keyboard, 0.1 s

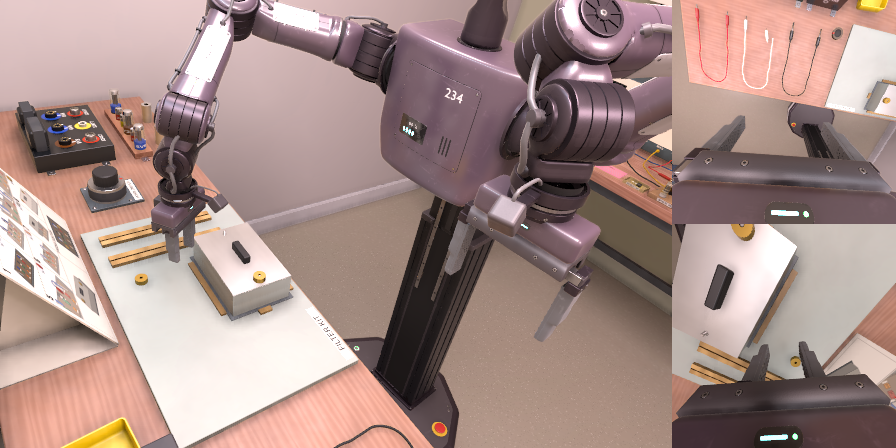R -214 666 768, 0 100 0, -32 1 -95, 42. L 233 361 398, 0 100 0, -66 0 75, 110. Base. Camera 789, 8 59 80, 99 -14 0

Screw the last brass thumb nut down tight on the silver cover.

R> a15 f2 w2 q8
